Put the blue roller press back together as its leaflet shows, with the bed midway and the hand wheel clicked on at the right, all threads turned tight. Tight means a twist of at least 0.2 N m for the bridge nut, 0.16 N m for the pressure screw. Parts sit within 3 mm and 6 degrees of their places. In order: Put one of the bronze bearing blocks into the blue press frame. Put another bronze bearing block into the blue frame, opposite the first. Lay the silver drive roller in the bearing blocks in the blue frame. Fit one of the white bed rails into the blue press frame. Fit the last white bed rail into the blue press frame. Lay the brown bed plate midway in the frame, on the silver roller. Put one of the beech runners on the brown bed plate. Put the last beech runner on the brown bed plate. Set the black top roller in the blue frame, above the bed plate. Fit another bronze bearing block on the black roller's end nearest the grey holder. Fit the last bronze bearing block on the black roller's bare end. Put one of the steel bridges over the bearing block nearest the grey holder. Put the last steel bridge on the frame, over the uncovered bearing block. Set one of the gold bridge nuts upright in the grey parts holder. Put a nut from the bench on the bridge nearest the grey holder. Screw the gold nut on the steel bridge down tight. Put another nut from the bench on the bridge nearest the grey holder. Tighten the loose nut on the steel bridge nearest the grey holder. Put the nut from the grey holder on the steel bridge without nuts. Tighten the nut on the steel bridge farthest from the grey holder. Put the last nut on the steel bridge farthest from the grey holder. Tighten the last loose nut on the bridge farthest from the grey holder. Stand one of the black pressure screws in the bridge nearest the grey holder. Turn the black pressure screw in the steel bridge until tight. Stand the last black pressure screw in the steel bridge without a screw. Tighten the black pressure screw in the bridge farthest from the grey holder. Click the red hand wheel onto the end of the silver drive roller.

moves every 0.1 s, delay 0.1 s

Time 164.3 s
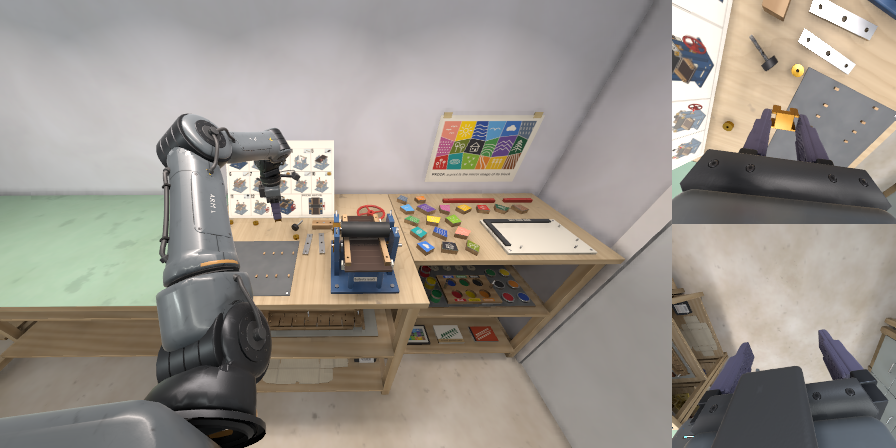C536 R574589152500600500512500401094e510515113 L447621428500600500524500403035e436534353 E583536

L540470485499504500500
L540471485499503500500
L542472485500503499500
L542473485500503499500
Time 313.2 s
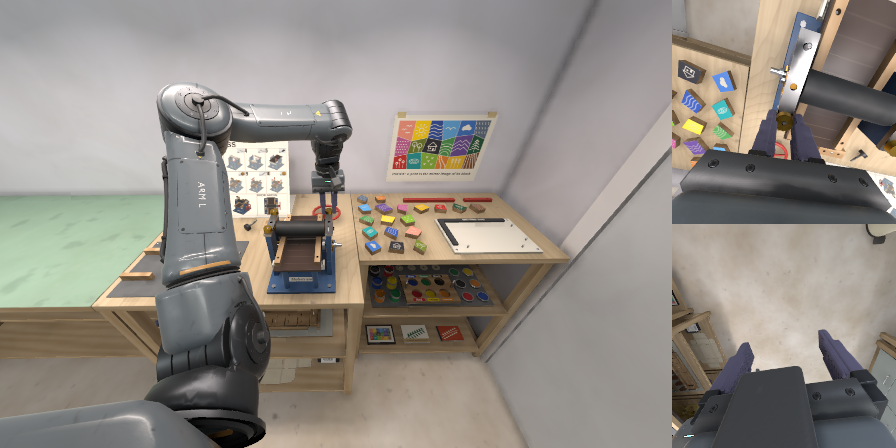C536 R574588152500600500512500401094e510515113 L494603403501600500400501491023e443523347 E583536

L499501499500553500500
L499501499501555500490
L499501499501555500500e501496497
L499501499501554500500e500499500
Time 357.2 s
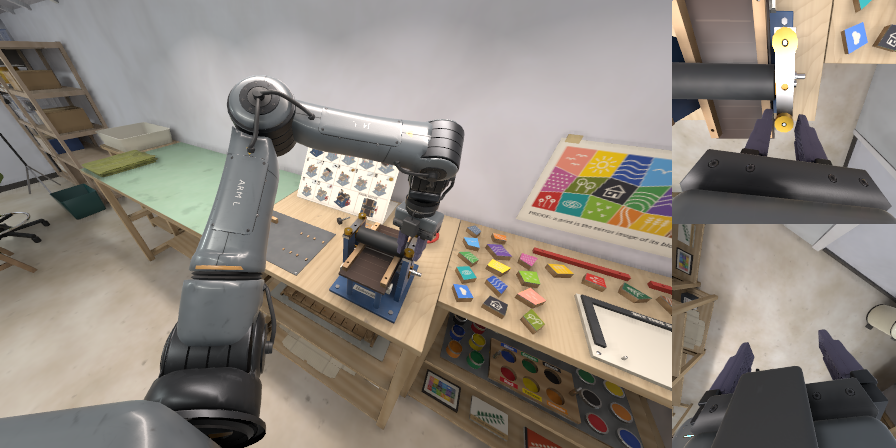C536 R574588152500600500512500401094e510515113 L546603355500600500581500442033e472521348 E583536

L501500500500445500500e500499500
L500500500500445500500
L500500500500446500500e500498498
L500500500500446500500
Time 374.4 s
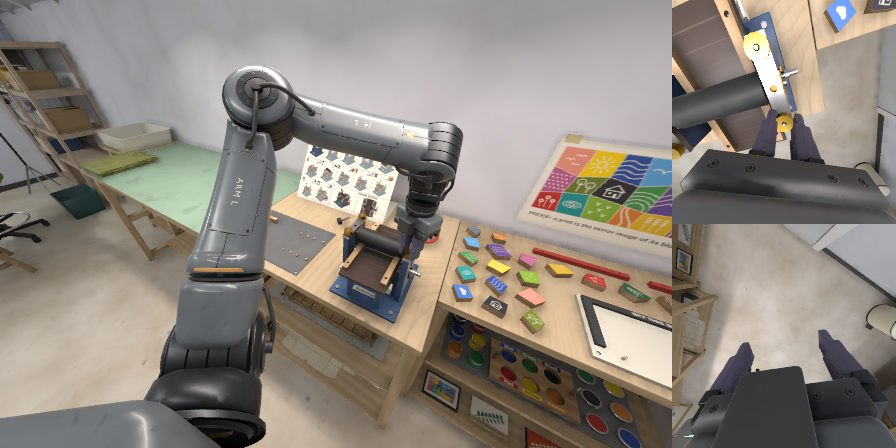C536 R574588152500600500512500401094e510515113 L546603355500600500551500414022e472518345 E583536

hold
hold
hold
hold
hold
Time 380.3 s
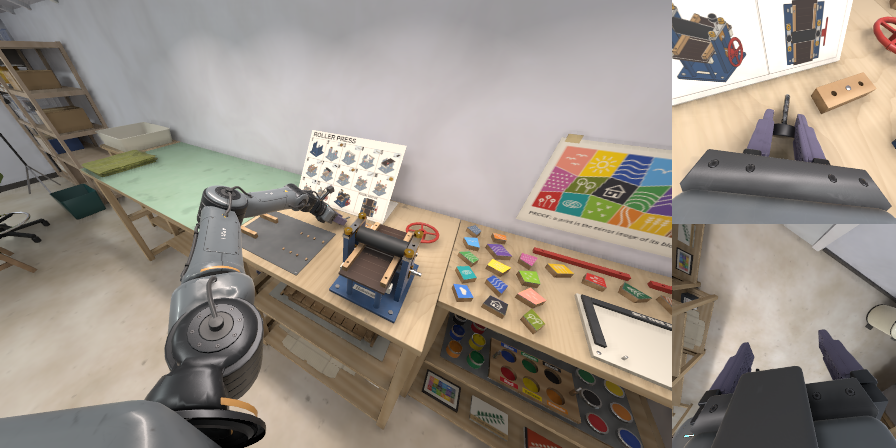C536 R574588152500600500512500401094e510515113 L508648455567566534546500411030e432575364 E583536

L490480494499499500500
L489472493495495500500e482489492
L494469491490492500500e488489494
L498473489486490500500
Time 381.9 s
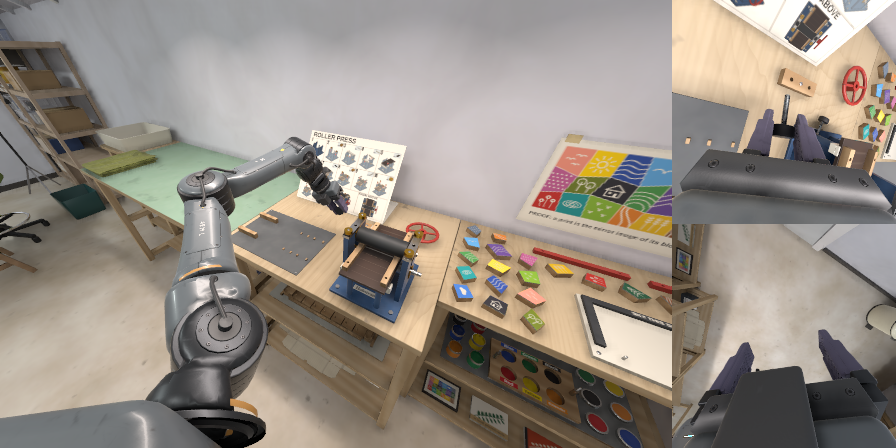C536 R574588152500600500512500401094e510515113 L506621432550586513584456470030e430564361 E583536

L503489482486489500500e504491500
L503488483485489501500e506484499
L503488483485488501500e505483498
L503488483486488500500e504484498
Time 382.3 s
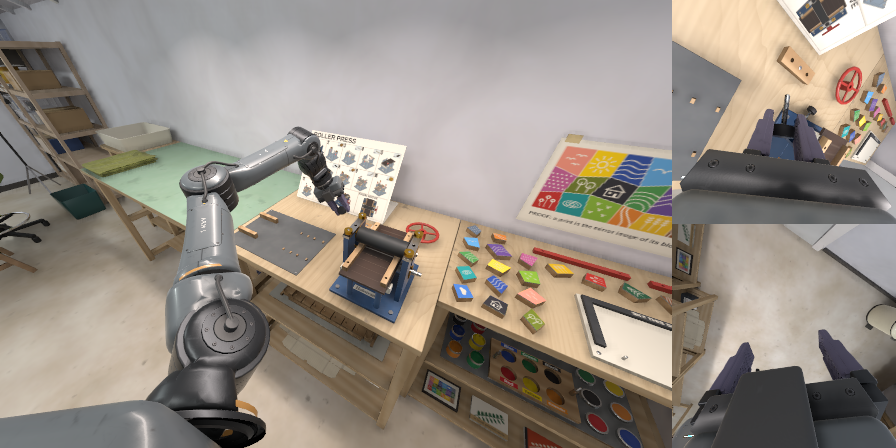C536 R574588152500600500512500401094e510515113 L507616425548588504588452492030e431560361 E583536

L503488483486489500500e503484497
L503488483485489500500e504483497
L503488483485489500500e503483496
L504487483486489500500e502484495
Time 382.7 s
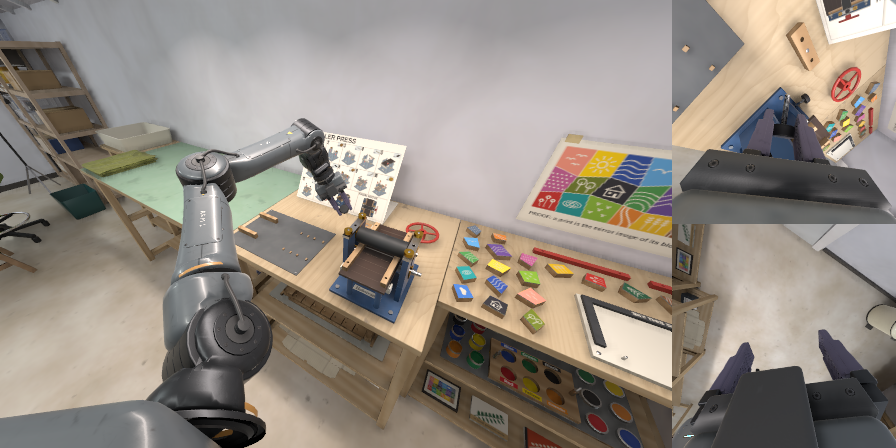C536 R574588152500600500512500401094e510515113 L509611417548588493587454519030e432553360 E583536

L504487483486489501500e502485495
L503487483485489501500e501489496
L504486484486488500500e498491496
L504487484486488500500e497493496
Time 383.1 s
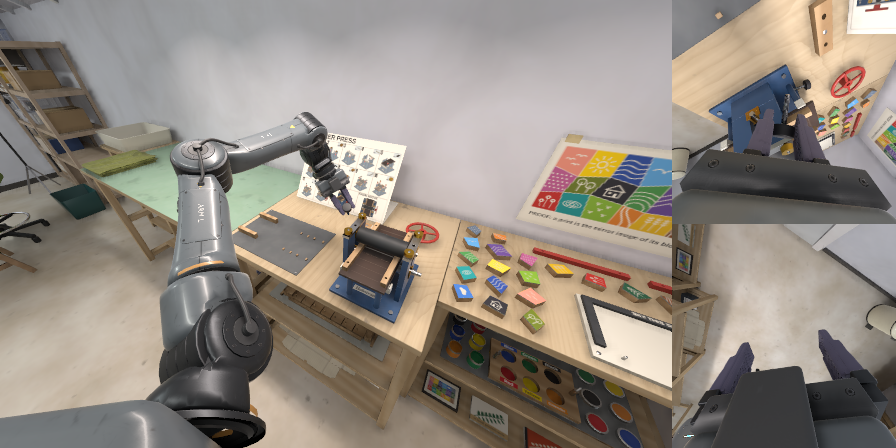C536 R574588152500600500512500401094e510515113 L510604409550585481581463546030e433546357 E583536

L503487483485489500500e497494496
L503487483485489500500e496496496
L504486484486489500500e494500497
L504486484486489500500e493500497
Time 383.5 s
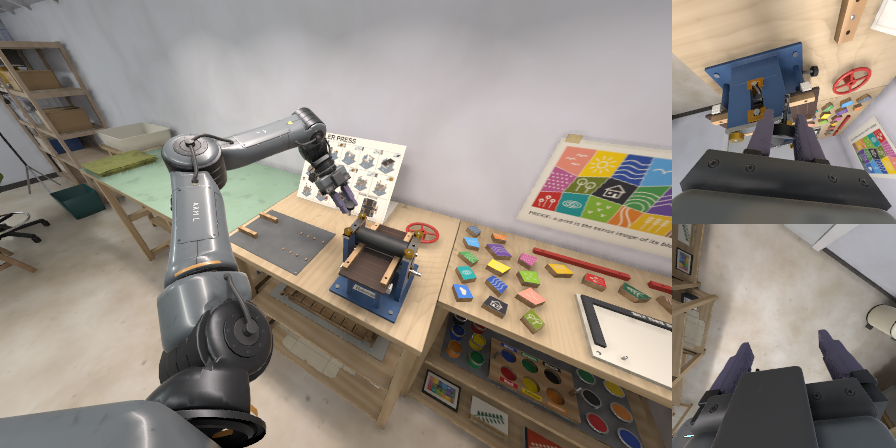C536 R574588152500600500512500401094e510515113 L512599402553581473572474564030e431544356 E583536

L504486484485489500500e491502497
L504486483486489501500
L505485480487489501500e488507497
L505486479490492500500e485506495
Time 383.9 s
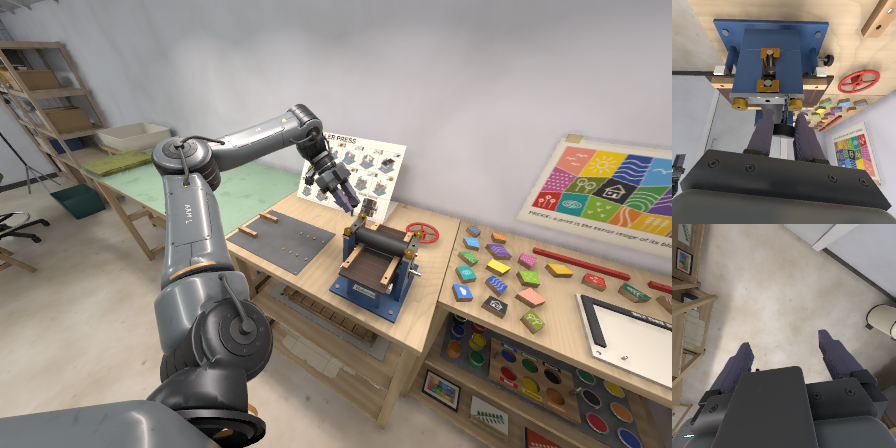C536 R574588152500600500512500401094e510515113 L514593395558574466559490580030e428545355 E583536

L504489480493495500500e486508496
L502500488496497500500e491510499
L501509495e495508500
L501508499
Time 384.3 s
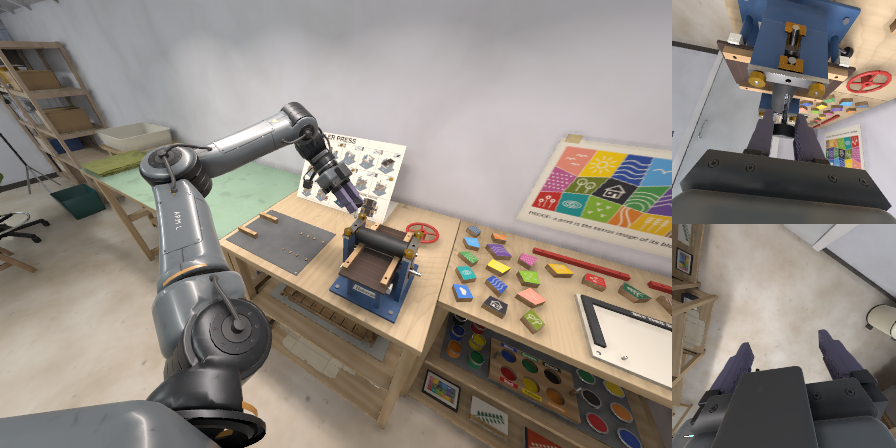C536 R574588152500600500512500401094e510515113 L515589387561571464552500586030e422549354 E583536

L500503500
hold
hold
hold
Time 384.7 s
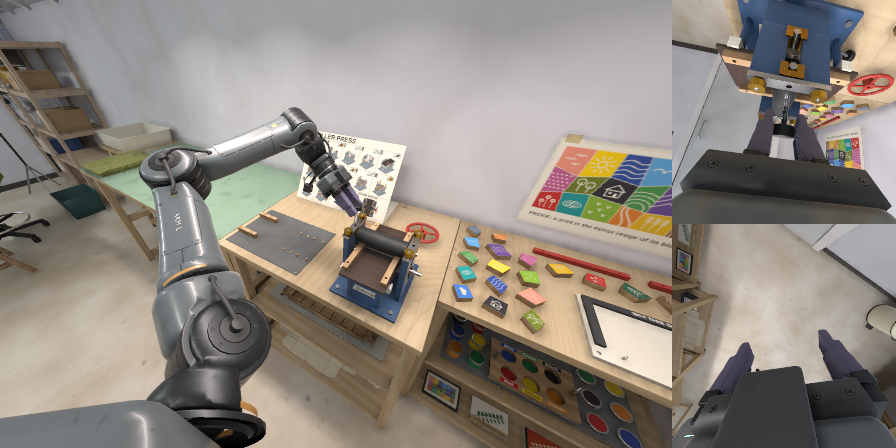C536 R574588152500600500512500401094e510515113 L515591387561571463552500586030e422550354 E583536

L500505500
L499509500
L500509500500501500500
L500506501
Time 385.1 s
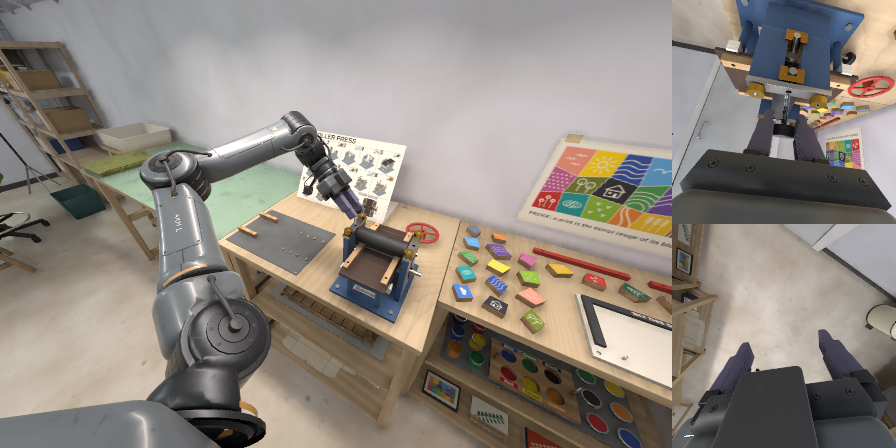C536 R574588152500600500512500401094e510515113 L515594387561570463552500585030e421551354 E583536

hold
L500501500
L500500500
hold
L500500500500501500500
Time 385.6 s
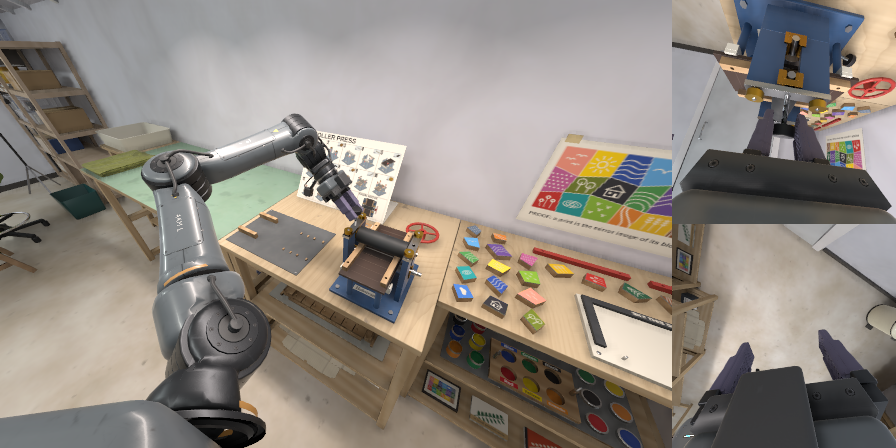C536 R574588152500600500512500401094e510515113 L515595387560570463552500585030e421551354 E583536

L500500500500507500500
L499501499500513500500
L499501499500516500500
L499500499500517501500
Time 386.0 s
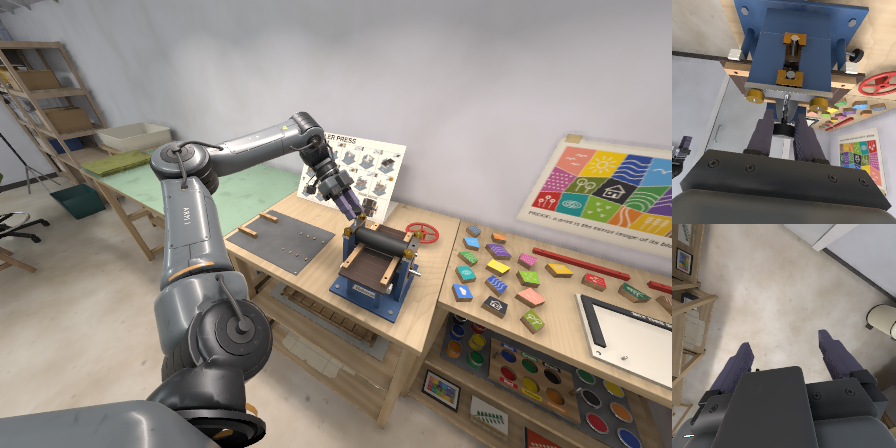C536 R574588152500600500512500401094e510515113 L515595387555570455563500577030e426547355 E583536

L499500499500517501500
L499500499500516500500
L499500499501516500500
L499500499501517500500
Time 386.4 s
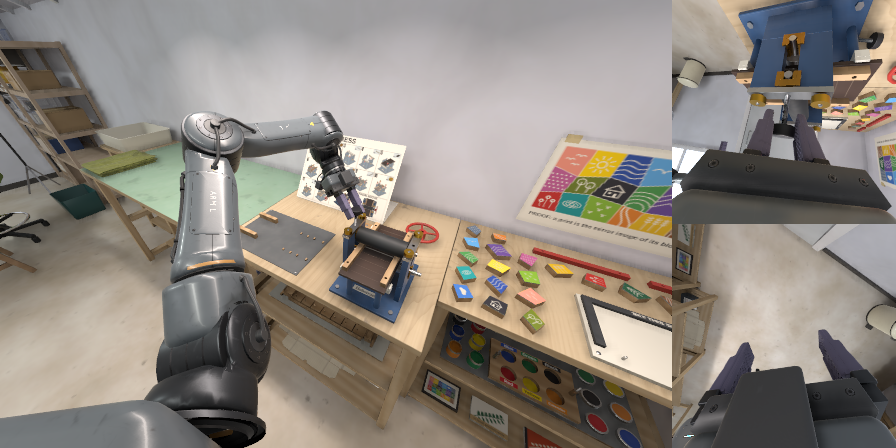C536 R574588152500600500512500401094e510515113 L515595386542570443581500559030e443534355 E583536

L499500499500517500500
L499500499500516500500
L499498499501513500500
L499497499500509500500
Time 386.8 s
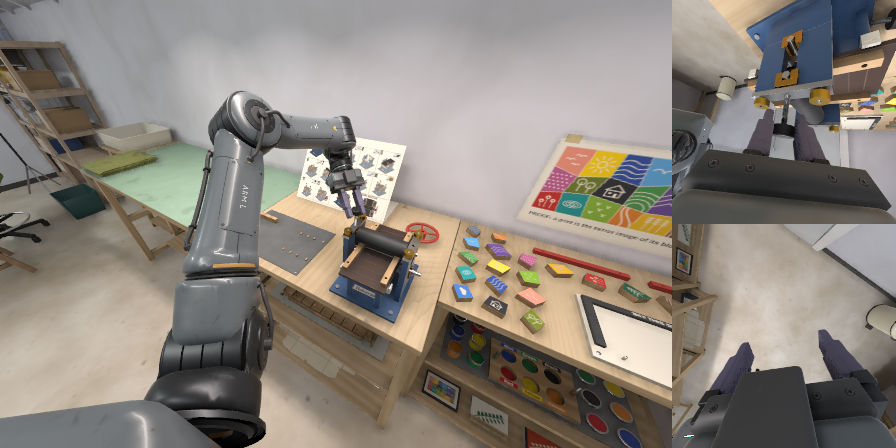C536 R574588152500600500512500401094e510515113 L515595386527571434593500537030e461527353 E583536

L500496499500505500500
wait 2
L500498499
L500499499499500500514
hold
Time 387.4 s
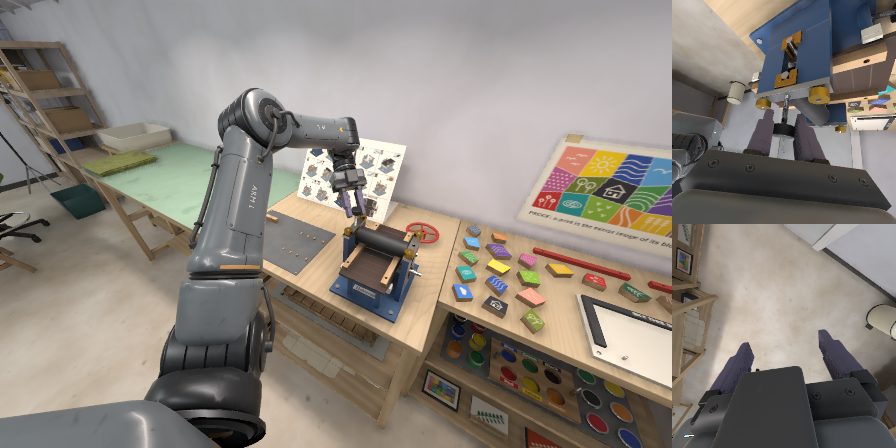C536 R574588152500600500512500401094e510515113 L515595386522571433595500532030e466525352 E583536

hold
hold
hold
hold
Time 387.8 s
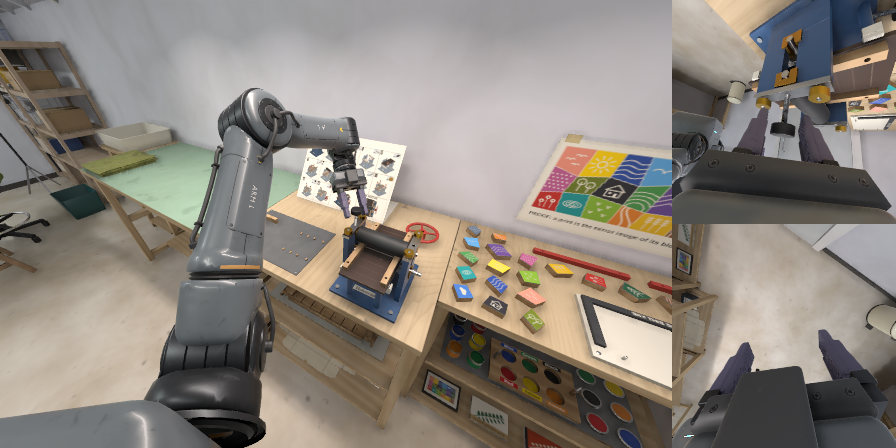C536 R574588152500600500512500401094e510515113 L515595386522571433595500531044e466525352 E583536

L499501500501500500500
L500501500507500502500
L500500501513500504500
L500499501516500505500
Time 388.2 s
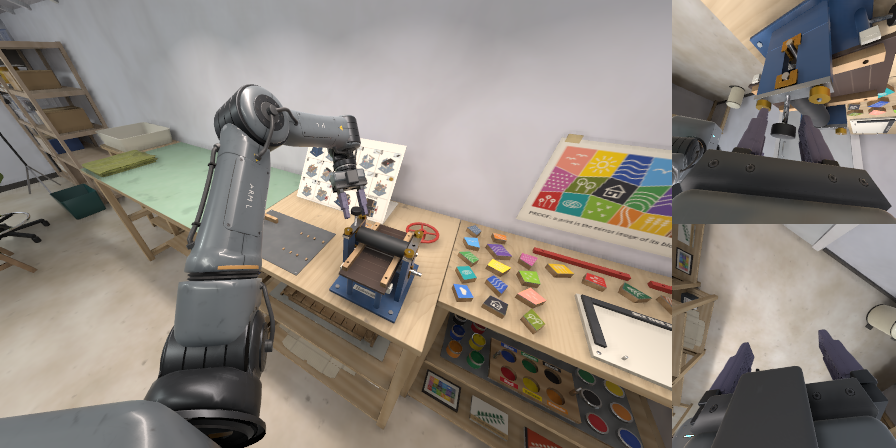C536 R574588152500600500512500401094e510515113 L515595386521576438595500531044e465524351 E583536

L499500501516500506500
L499500501516500506500
L500499501517500505500
L500499501517500505500
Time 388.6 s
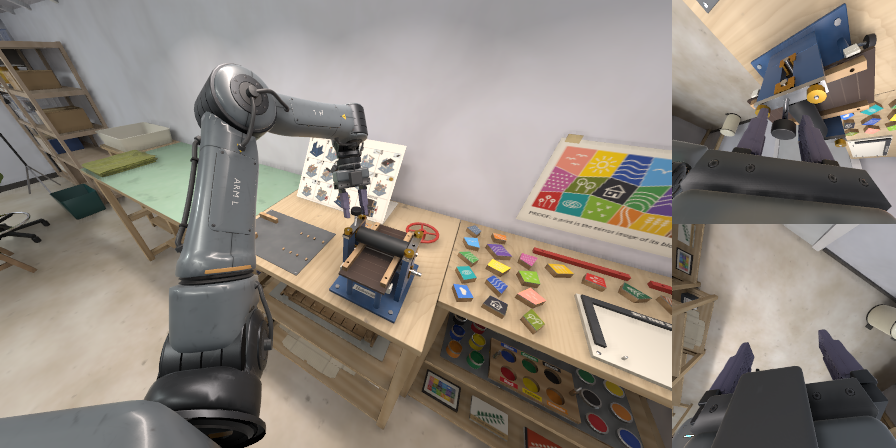C536 R574588152500600500512500401094e510515113 L515595387514590459595500531044e462517345 E583536

L500499501516500506500e492491491
L500498501516500506500
L500498501516500505500e490497495
L499498501516500505500e490500498
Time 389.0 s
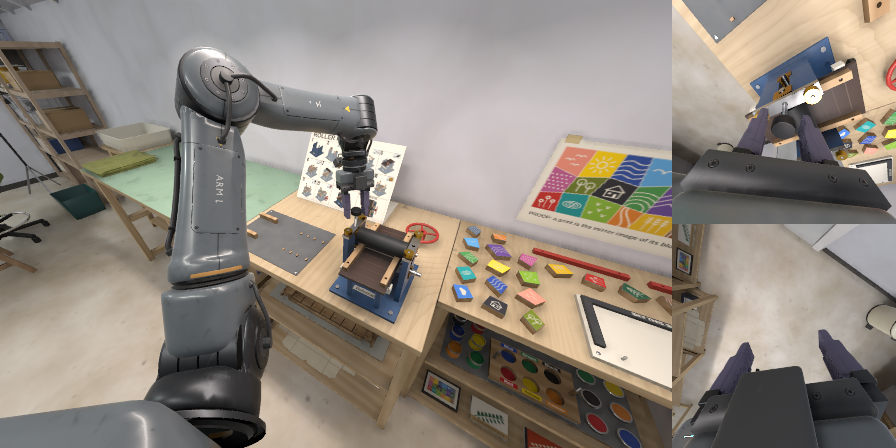C536 R574589152500600500512500401094e510515113 L515595387506598483595500531044e458513340 E583536

L499498501515500505500e493499498
L500499501509500503500
hold
L500500500
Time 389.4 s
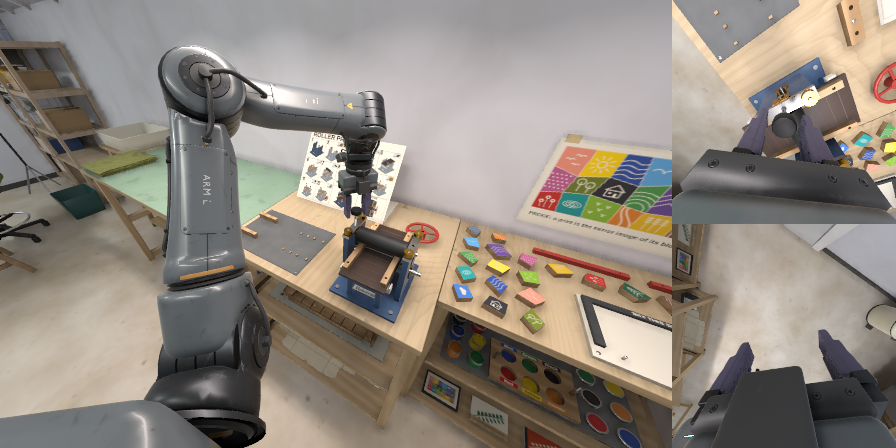C536 R574588152500600500512500401094e510515113 L514594387501600500595499531044e454513339 E583536

hold
L500500500500496500500e499503503
L500500500500477500500e497509510
L500500500500457500500
L500500500500448500500
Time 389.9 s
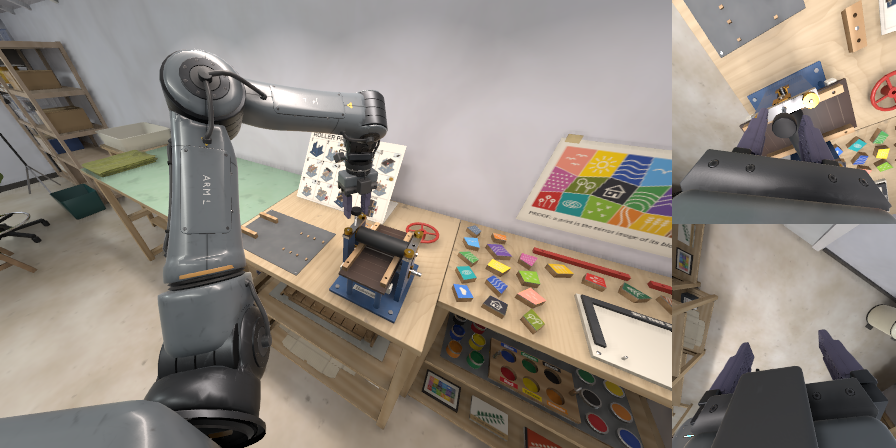C536 R574588152500600500512500401094e510515113 L514594387500600500589500546044e453514341 E583536

L500500500500450500500e500504504
L500500500499469500500
hold
L500500500500499500500
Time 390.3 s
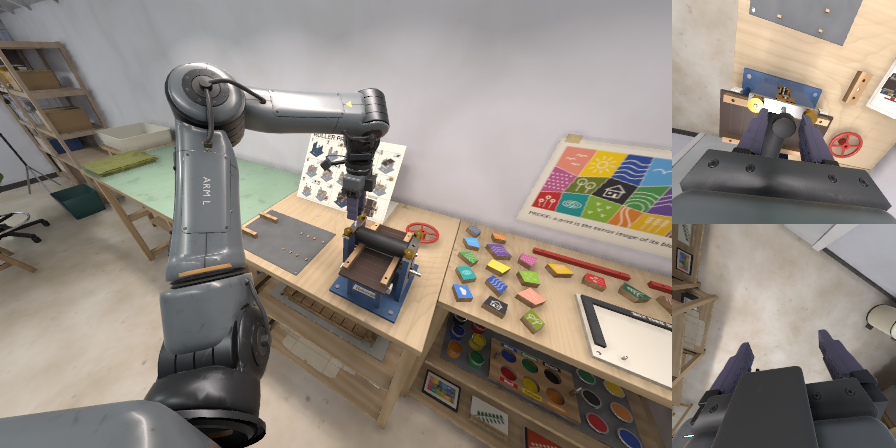C536 R574588152500600500512500401094e510515113 L514594387500600500542500591044e452517344 E583536

L500500500500500500478
hold
hold
hold
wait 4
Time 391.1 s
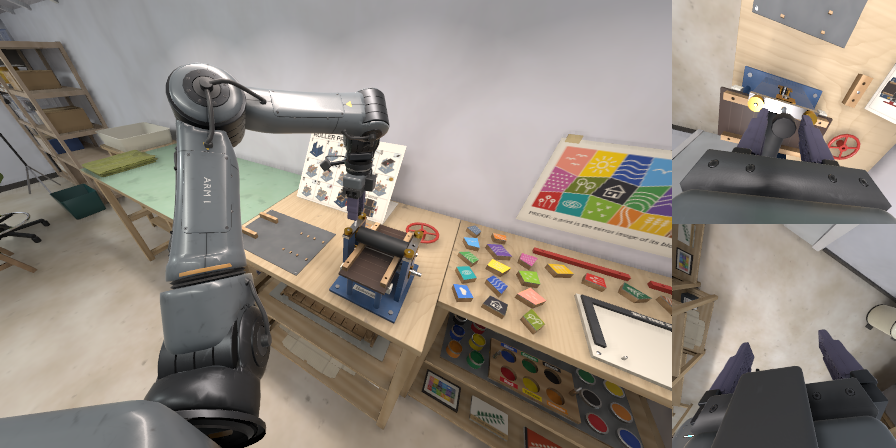C536 R574588152500600500512500401094e510515113 L514594387500600500541500591044e452517344 E583536

hold
hold
L500500500500504500500
L500500500500523500500e503492493
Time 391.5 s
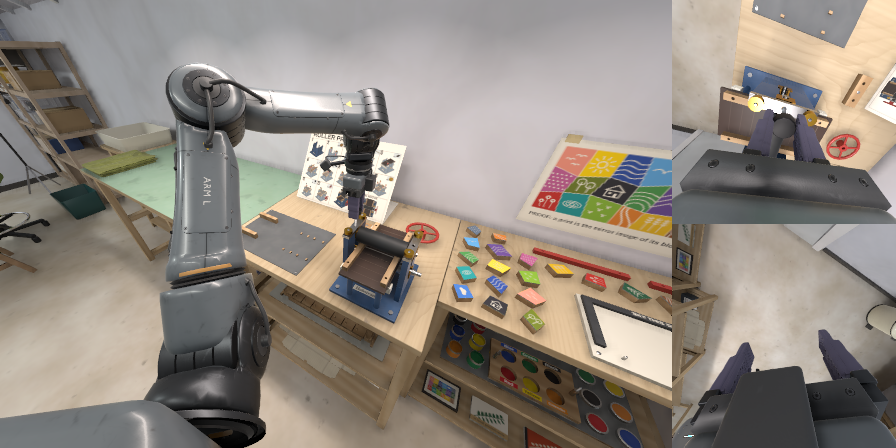C536 R574588152500600500512500401094e510515113 L514594387500600500541500591030e452517344 E583536

L500500500500543500500
L500500500501551500500e503494494
L500500499501553500500e501499498
L500500499500553500500e500500500
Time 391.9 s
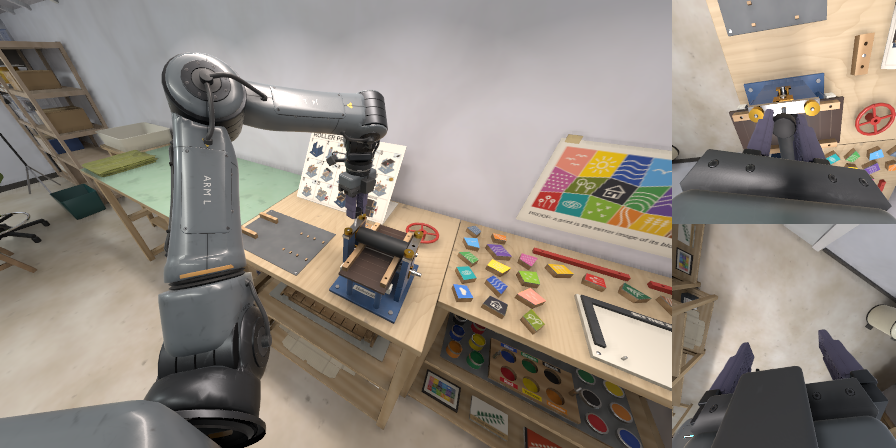C536 R574589152500600500512500401094e510515113 L514594388500600500582500557030e453514341 E583536

L500500499500553500500e499501501
L500500499500553500500e499500500
L499500499500553500500e499501501
L499500499500553500500
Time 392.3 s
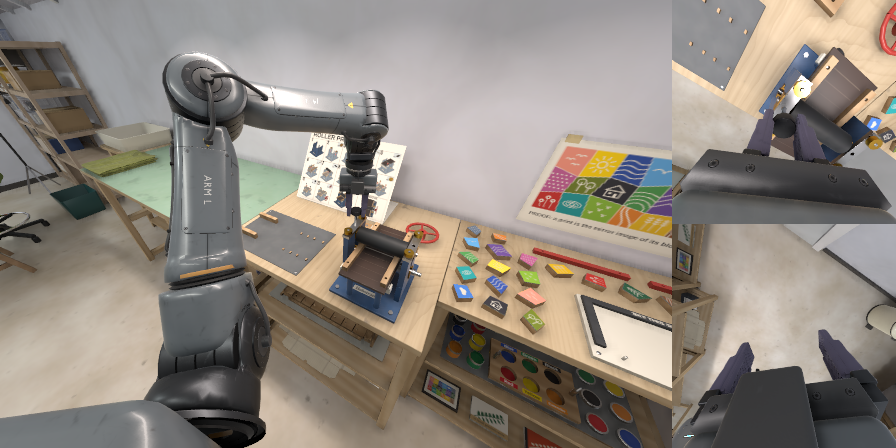C536 R574588152500600500512500401094e510515113 L514594388500600500598500479030e454514341 E583536

L499500499500554500500e500498498
L499499499500554500500e499500500
L499499499500553500500e499501501
L499499500500553500500e499502502
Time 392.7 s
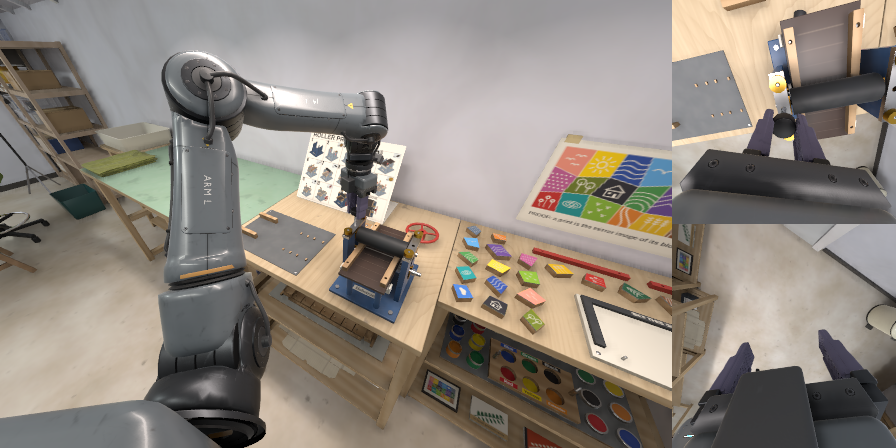C536 R574588152500600500512500401094e510515113 L515594387500600500551500414030e454514341 E583536

L498499500500553501500e500499499
L498499500501553501500e500499499
L498499500500553500500e500498498
L498499500500553500500e500498498
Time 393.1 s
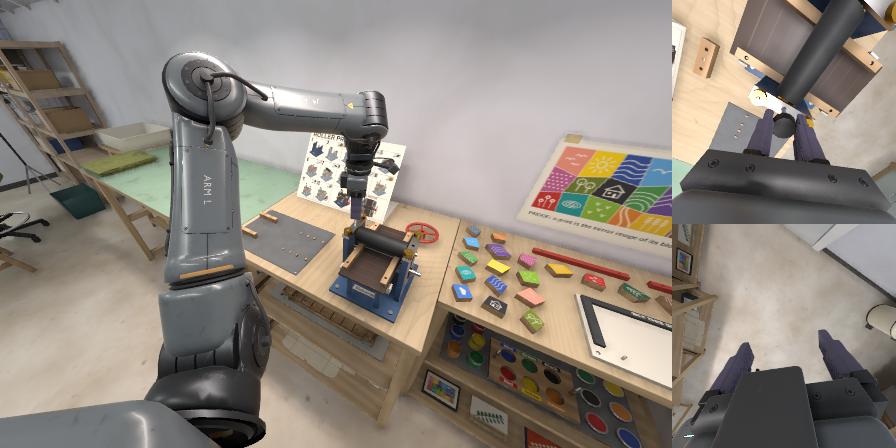C536 R574588152500600500512500401094e510515113 L515595387500600500472500404030e454514341 E583536

L499499501501553500510
L499499501501553500509e503494493
L499499501501550501500
L499499501501531500500
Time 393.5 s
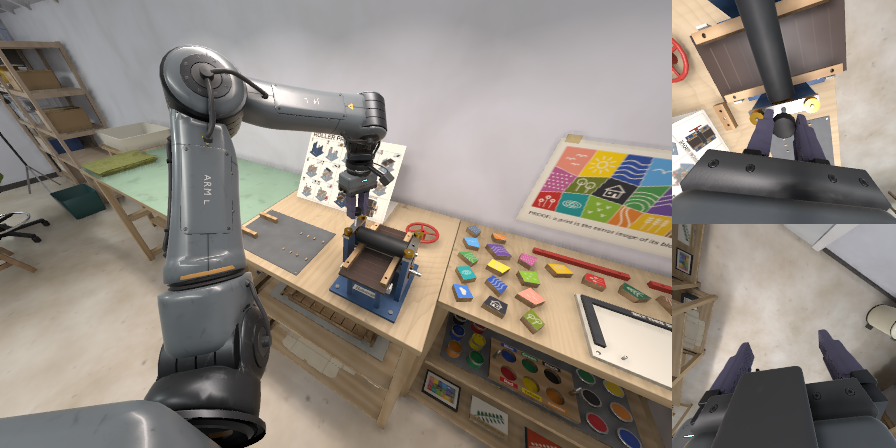C536 R574588152500600500512500401094e510515113 L515595387500600500411500454030e454512339 E583536

hold
L500500500500501500500
hold
hold
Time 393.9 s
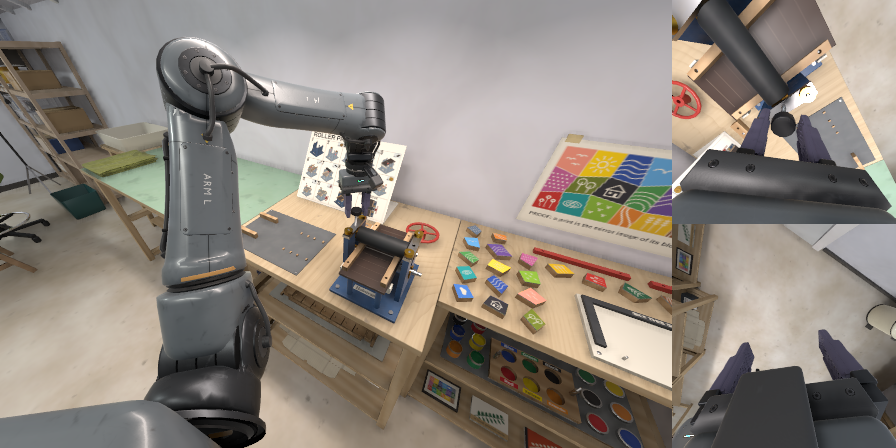C536 R574588152500600500512500401094e510515113 L514594387500600500402500480039e455511337 E583536

hold
L500500500500477500500
L500500500500454500500
L500500500500446500500
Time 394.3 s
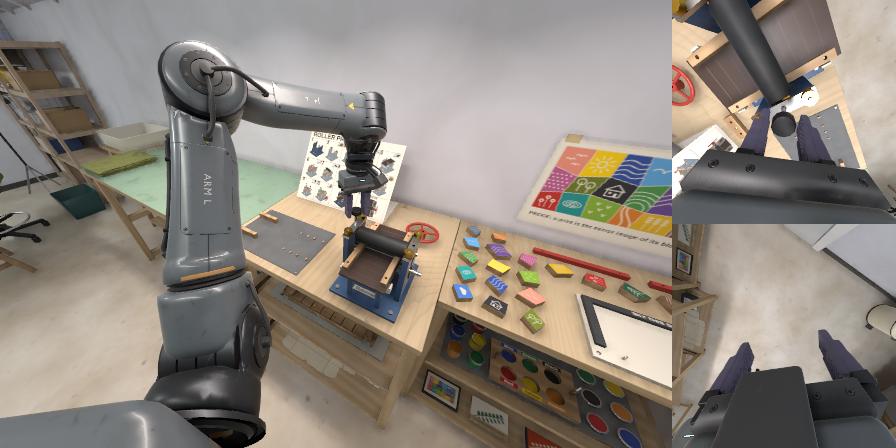C536 R574588152500600500512500401094e510515113 L514594387500600500410500457039e455512338 E583536

L500500500500445500500
L500500500500445500500
L500500500500446500500e498505505
L500500500500446500500e499501502
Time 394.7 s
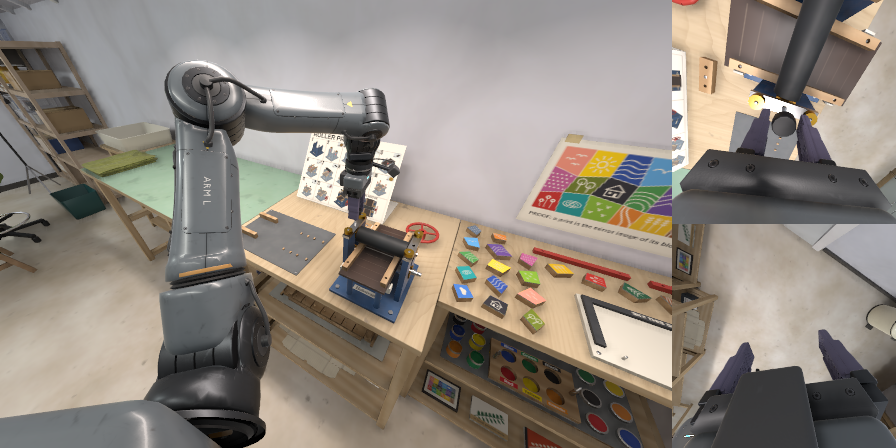C536 R574588152500600500512500401094e510515113 L514594387500600500472500404039e453516343 E583536

L500500500500446500500e500500500
L500500500500445500500e500499499
L500500500500445500500e500500500
L500500500500446500500e500499499
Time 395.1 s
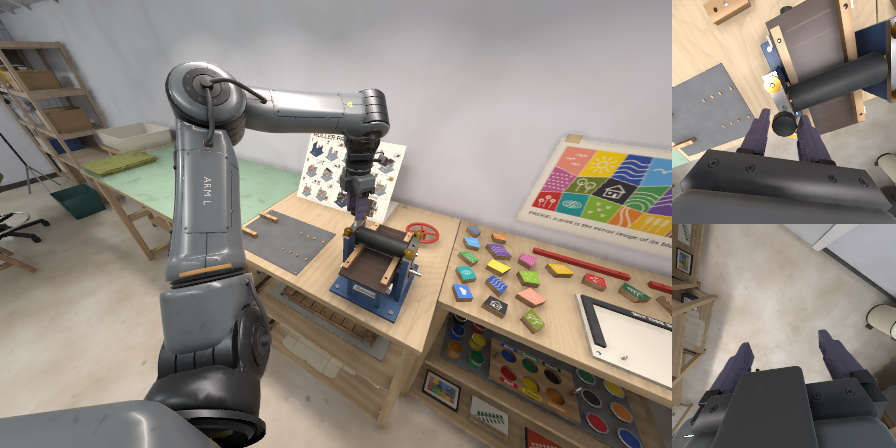C536 R574588152500600500512500401094e510515113 L514594387500600500552500415039e453517344 E583536

L500500500500446500500e499502501
L500500500500445500500e499500500
L500500500500445500500e499500500
L500500500500446500500e500499499
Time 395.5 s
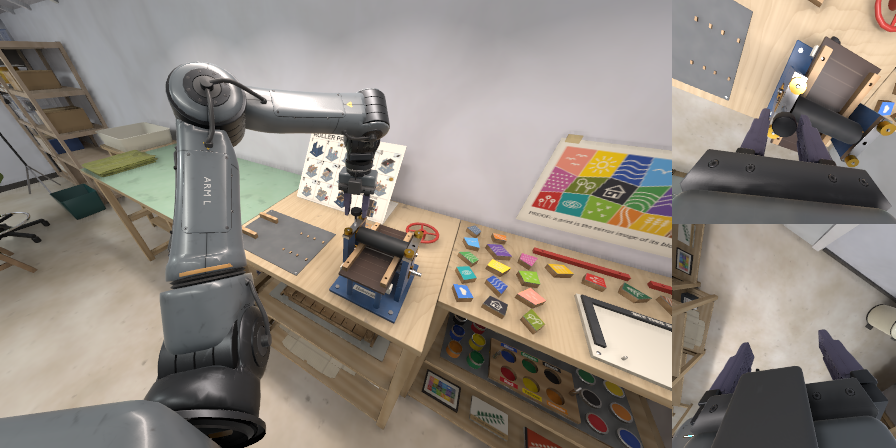C536 R574588152500600500512500401094e510515113 L514594387500600500598500482039e453517344 E583536

L500500500500446500500e500499498
L500500500500445500500e500500500
L500500500500445500500e500499499
L500500500500446500500
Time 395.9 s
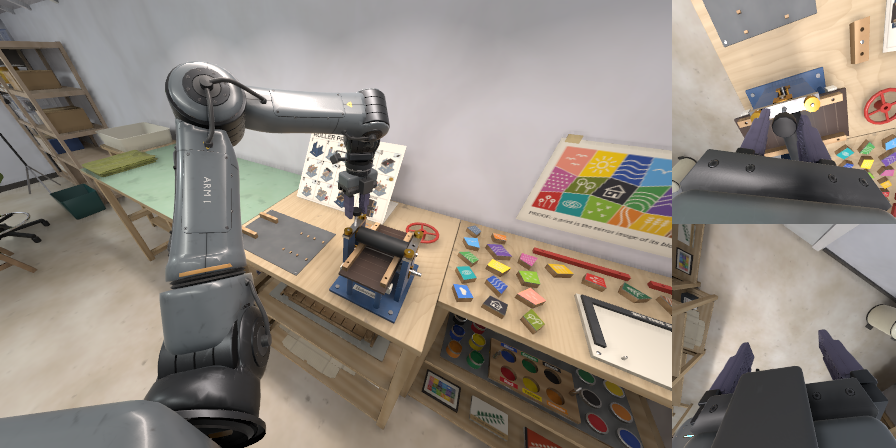C536 R574588152500600500512500401094e510515113 L514594387500600500579500561039e453517344 E583536

L500500500500446500500e500501501
L500500500500446500500e500499499
L500500500500445500500e500499499
L500500500500445500500e500499498
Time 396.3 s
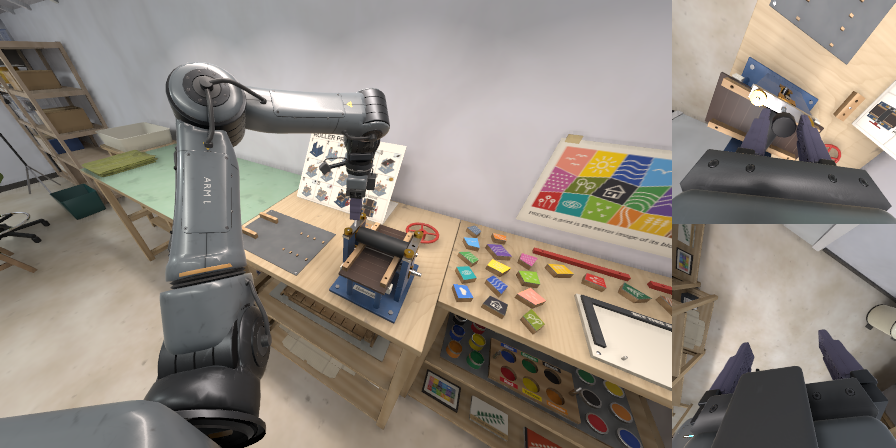C536 R574588152500600500512500401094e510515113 L514594387500600500509500600039e452517344 E583536

L500500500500446500500e500500499
L500500500500446500500e500499499
L500500500500445500483e499501502
L500500500500446499500e499500501
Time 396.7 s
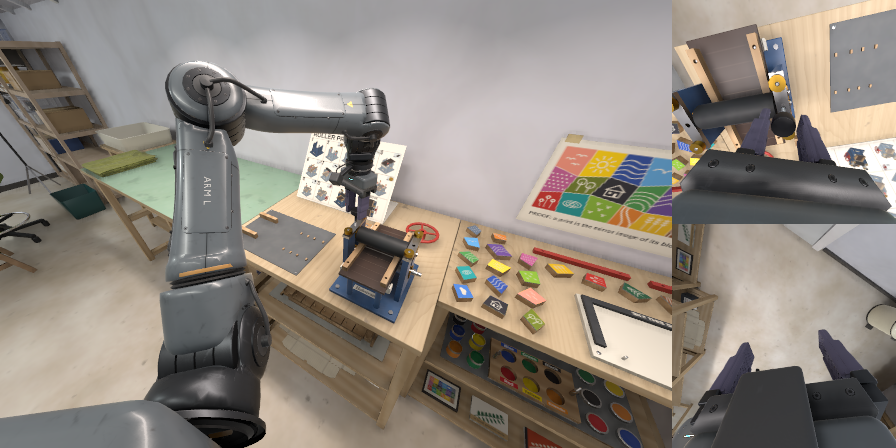C536 R574588152500600500512500401094e510515113 L514594387500600500431499573039e453517343 E583536

L500500500500450499500
L500501500500469500500
L500502500500493500500e501500500
L499502501500521500500
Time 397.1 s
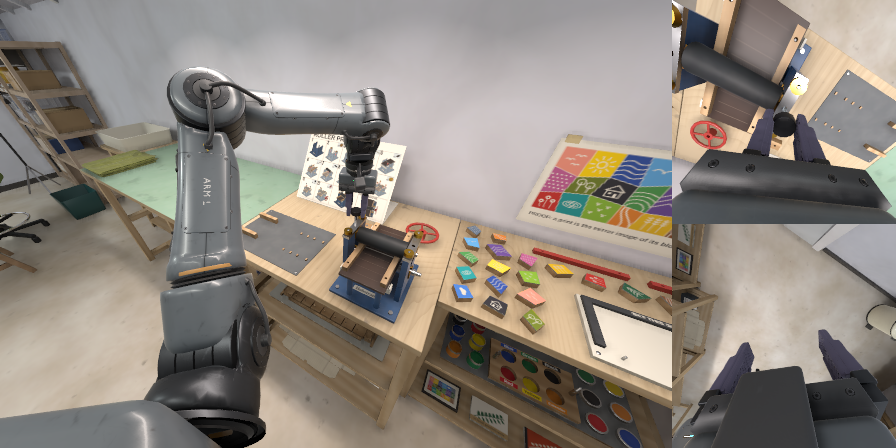C536 R574589152500600500512500401094e510515113 L514594387500600500403500523030e452518345 E583536

L499502501500544500500
L500502500500553501500
L500502500500555501500e504494494
L500502500500555500500e501497497
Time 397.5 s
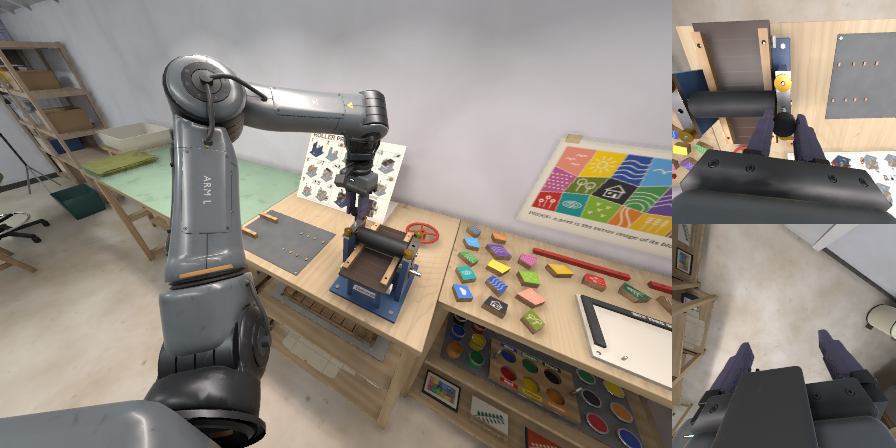C536 R574589152500600500512500401094e510515113 L514594387500600500435500576030e453515342 E583536

L500501500501555500500e500499499
L500501500501555500500e499501501
L500501500500555500500e500500499
L500501500500555500500e500501500
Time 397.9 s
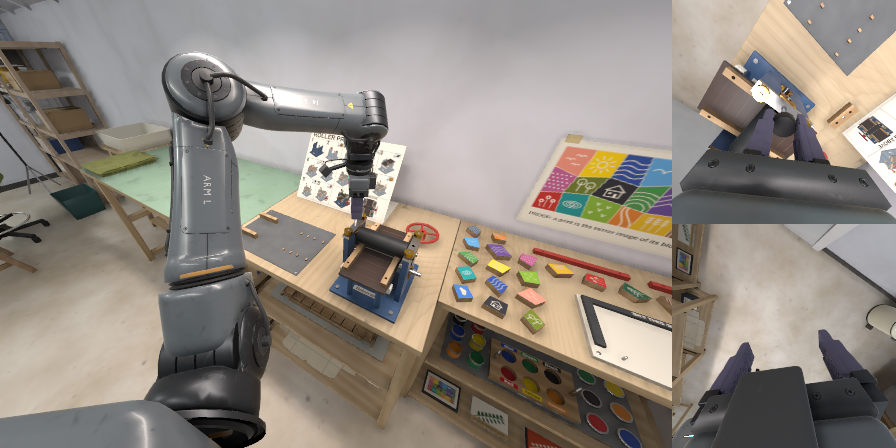C536 R574588152500600500512500401094e510515113 L514594387500600500512500599030e454514341 E583536

L500501500501554500500e499500500
L500501500501554500500e499500500
L500501500500554500500e499501501
L500501500500554500500e499499500
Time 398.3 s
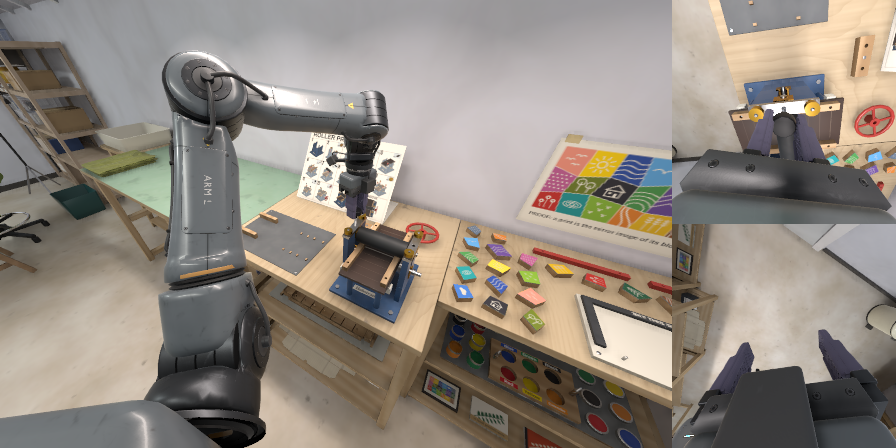C536 R574588152500600500512500401094e510515113 L514594387500600500582500558030e454514341 E583536

L500501500500554500500e498500501
L500501500500554500500e497503502
L499501500500554500500e498501500
L499501500500553500500e499500499
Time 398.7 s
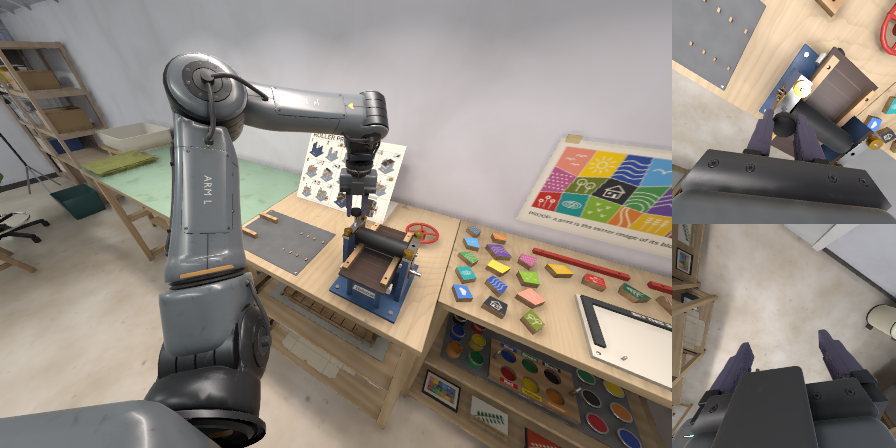C536 R574589152500600500512500401094e510515113 L514595387500600500598500479030e454514341 E583536

L499501500500553500500e499500500
L499501500500554500500e498501501
L499501500500554500500e498502502
L499501500500554500500e499500500
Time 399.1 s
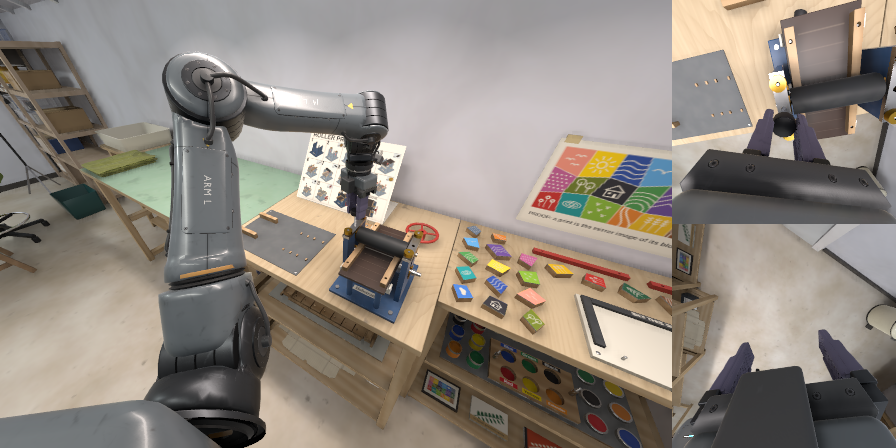C536 R574588152500600500512500401094e510515113 L514595387500600500551500414030e454514341 E583536

L499500500500554500500e499501501
L499500500500554500500
L499500500500553500500e500499499
L499500500500553500500e500500500
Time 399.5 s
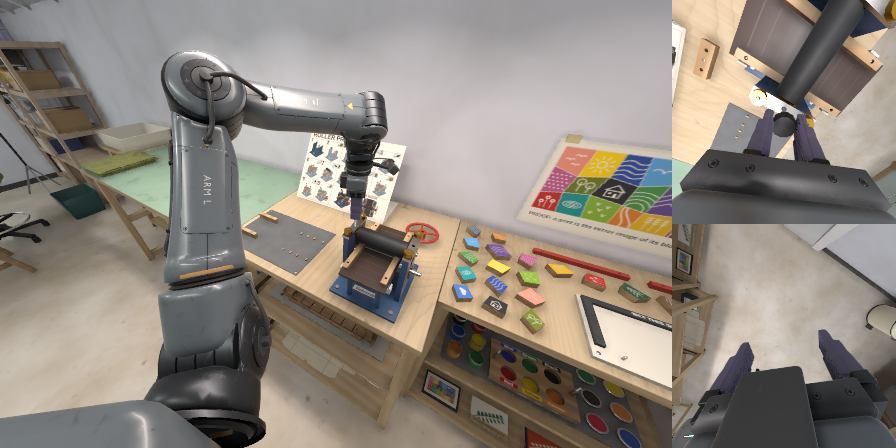C536 R574588152500600500512500401094e510515113 L515595387500600500471500404030e454514341 E583536

L499500500500554500510e500500500
L499500500501554501509
L499500501501550500500
L499500501500531500500
